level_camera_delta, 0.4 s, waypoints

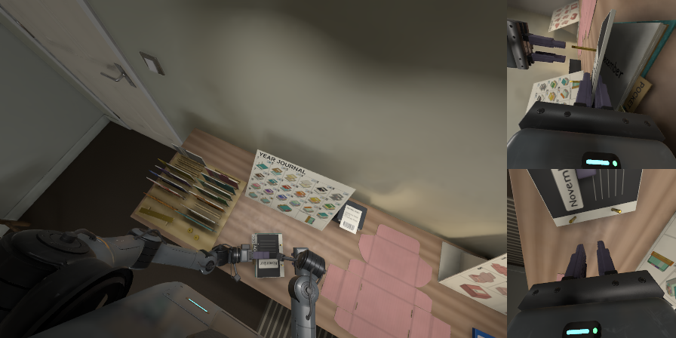R 177 882 -57, -4 100 0, 1 0 100, 24. L 57 941 -44, 98 21 0, -21 98 0, 8. Base. Head 29 68. Camera 981, 0 93 37, 100 0 0

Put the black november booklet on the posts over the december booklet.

R500500500 L500500500500500500515 B500500500
